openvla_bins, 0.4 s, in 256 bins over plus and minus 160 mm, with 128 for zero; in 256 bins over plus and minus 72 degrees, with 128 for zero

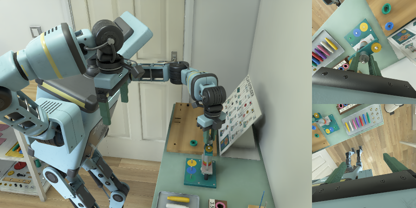R -113 13 745, 2 85 52, -30 50 -81, 110. L 224 146 1096, 2 85 52, 86 -28 42, 27. Base. Camera 904, -2 -85 -52

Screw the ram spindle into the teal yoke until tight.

128 128 128 128 128 128 255 128 128 128 128 128 128 96 128 128 128
